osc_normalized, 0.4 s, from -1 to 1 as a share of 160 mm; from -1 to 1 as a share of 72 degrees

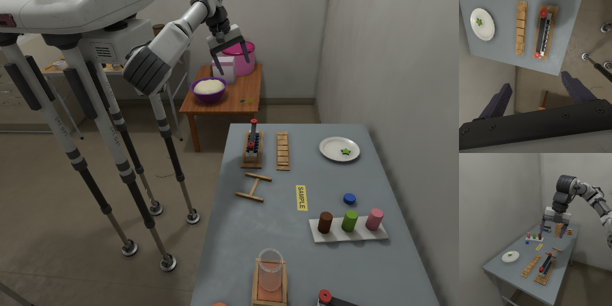R 520 127 339, 24 11 -96, -80 -54 -26, 90. Base. Camera 853 -749 736, -31 69 -65, 94 34 -9

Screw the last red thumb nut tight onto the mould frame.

done
